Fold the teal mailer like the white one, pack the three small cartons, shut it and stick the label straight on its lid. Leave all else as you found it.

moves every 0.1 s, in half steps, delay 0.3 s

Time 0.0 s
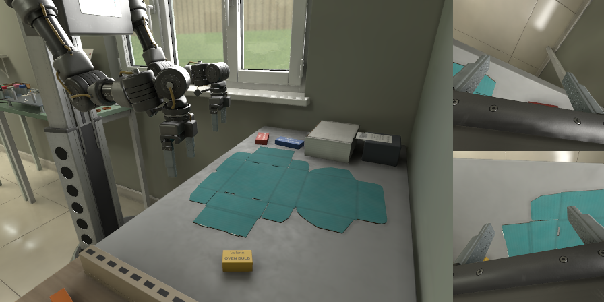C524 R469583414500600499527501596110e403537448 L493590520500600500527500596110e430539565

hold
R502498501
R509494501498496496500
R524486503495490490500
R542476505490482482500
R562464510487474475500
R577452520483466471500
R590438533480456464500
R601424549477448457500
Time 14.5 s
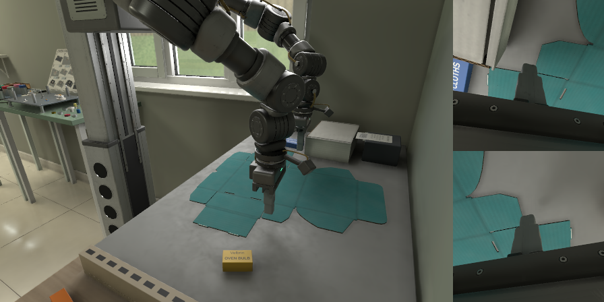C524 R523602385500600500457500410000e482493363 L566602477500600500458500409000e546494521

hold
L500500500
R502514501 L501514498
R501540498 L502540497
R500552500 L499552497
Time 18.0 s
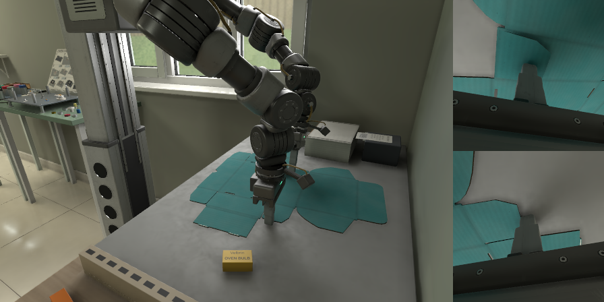C524 R523611386500600500456500410000e483499369 L552608447488596475459472413000e537502507

R508488510
R507478511
R509472512
R509466515
R511462521507498497500
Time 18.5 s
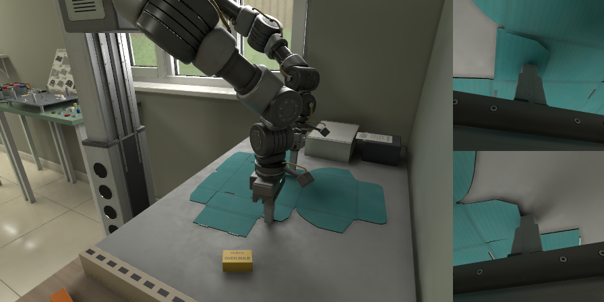C524 R523609386500600499456499410000e483498369 L552608447488596475459473413000e536503506

R517458529512498496500
R521458539516500493500
R527464552520500491500
R532476562522500490500
R535494569525500490500
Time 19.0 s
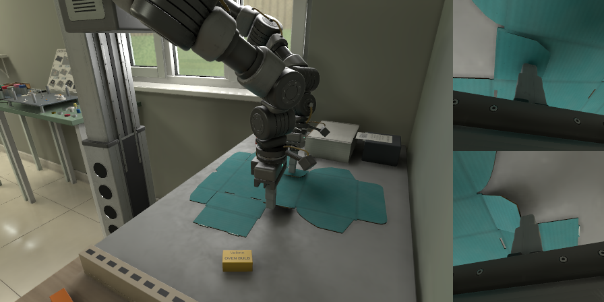C524 R525600390502600503457503410000e483493364 L552608447488596475459473413000e536503506

R537508570525500490500
R534526566520500491500
R533540561513500494500
R527552547
R520556536 L500512500
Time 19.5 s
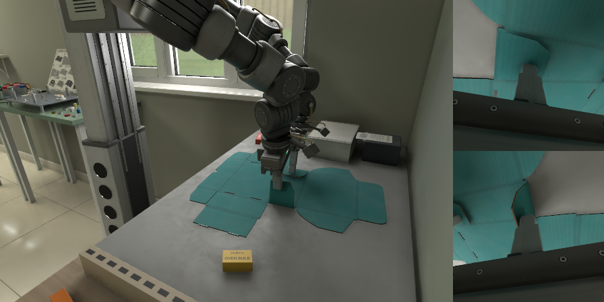C524 R532597405510597521458523412000e482494364 L552608447488596475459472413000e536503506

R512544519 L501498503
R506528509 L504480509
R503514502 L514454527504500498500
L523436550508500495500
R497494498 L531444571516500493500
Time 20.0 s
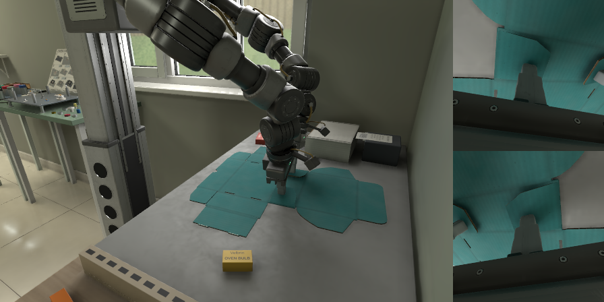C524 R537608415512596525458528413000e485502376 L552608447488596475459472413000e537503507

R494478491 L527468585521500492500
R487452471497500501500e497460448 L492488596520500491500
R476438447493500503500e493448435 L453496605513500494500
R462444432484500507500 L417502606509500496500
R447464430478500512500 L404504601509500496500
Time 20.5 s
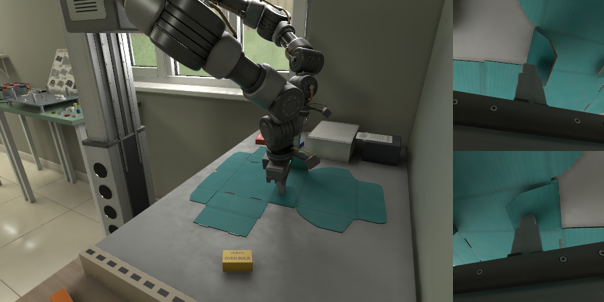C524 R537606414512596525458527413000e485502375 L558597462493599486458484411000e546494519

R420484448479500511500 L396508591509500496500
R390498469486500508500 L395510581508500498500e488518556
R368506493492500505500 L395520574508500498500e484524544
R363506509492500505500 L401530568507500497500e479532534
R365508524492500505500 L432550549507500497500
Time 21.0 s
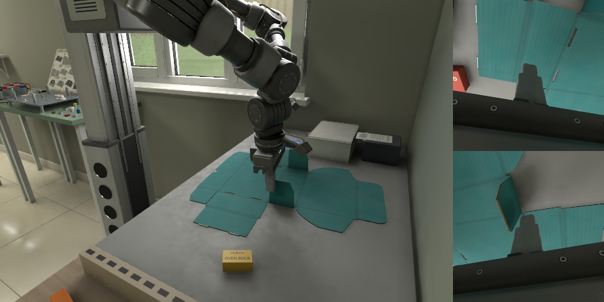C524 R523596400506599511457513411000e482492362 L537597487498600494457494410000e547495541

R371510533492500505500 L466562528506500499500
R375520535492500505500 L491548511
R385534530492500505500 L499522502
R419554520492500505500e481546519
R459566510e491540525 L499500497
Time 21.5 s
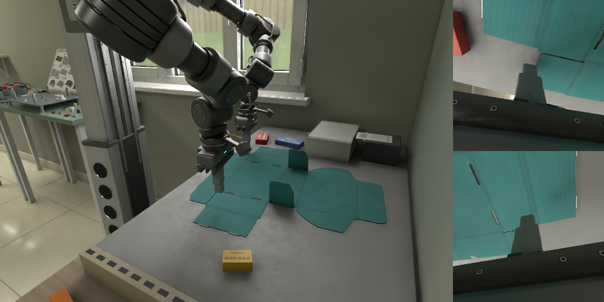C524 R490598404503600505456505410000e469496351 L520608499500600500457500410000e542503548

R491554504e496528521 L501506498
R500534504 L501514498
R506514506 L495512492
R504504509 L492504486
R503502507500500500500 L492502486
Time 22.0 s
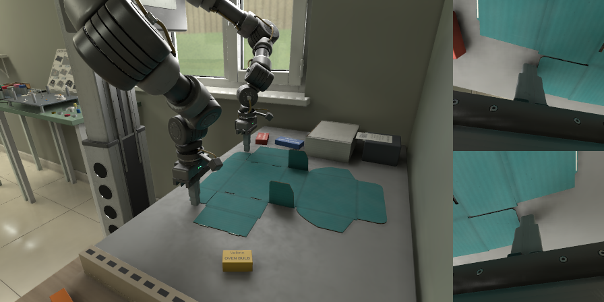C524 R476610407500600500456500410000e464506355 L520610499500600500457500410000e541505547

hold
hold
L495496492
L496488491
L495478490
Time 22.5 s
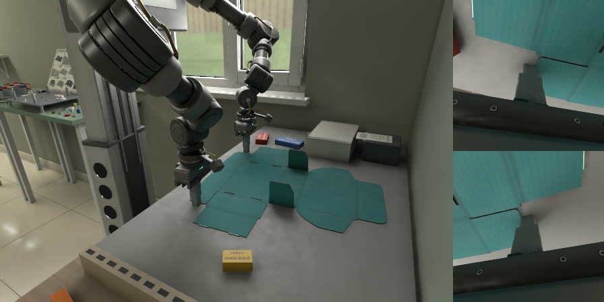C524 R477611408500600500457500410000e465507357 L519611498500600500457500410000e540506545

L496472488
L493464484
L492458479493500503500
L487456471490500505500
R503502507 L482458461484500507500
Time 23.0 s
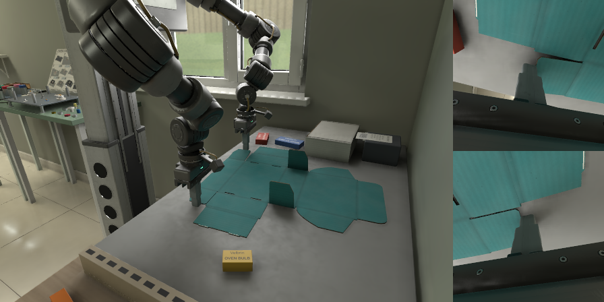C524 R477611408500600499457499410000e465507357 L519607497500600501457501410000e541505545

L476464447480500509500
L470474434476500511500
L466492429476500511500
L465506427476500511500
L467524432480500509500
